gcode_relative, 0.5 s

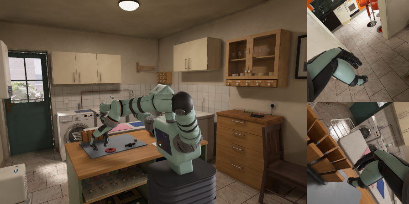R 329 -829 1050, -23 -4 -97, 17 -98 0, 30, tips 13 18 104, 17 60 105, 3 61 105. L 500 122 1168, -8 -27 -96, -98 -15 12, 30, tips 12 -18 104, 18 -60 105, 3 -61 105. Base. Camera 614 976 1474, -41 -90 -12, -91 41 -1

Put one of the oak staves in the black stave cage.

T1 G91 G1 X0.9 Y2.1 Z-24.3 A0.0 B0.0 C0.0 S28.4
T1 M100 (index) 1.0 -1.4 0.0
T1 M100 (middle) 0.0 -1.1 0.0
T2 G91 G1 X-1.2 Y0.0 Z0.5 A0.0 B0.0 C0.0 S29.8
